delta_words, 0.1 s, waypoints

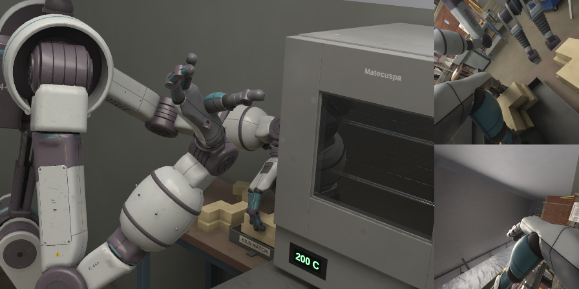R 18 232 1072, 50 -56 -67, -86 -43 -28, 119, tips 21 -14 152, 30 130 154, 6 130 155. L 179 737 1596, 27 95 -13, 73 -11 67, 93, tips 21 -1 153, 30 -114 154, 6 -114 154. Base. Camera 1642, 1 31 95, 100 -3 0

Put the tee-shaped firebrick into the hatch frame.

R away 1 ccw 1t500500500i500500500m500500500 L right 1 down 2 away 1 tipaway 0 close 14t501469499i499522500m500510499 B500500500
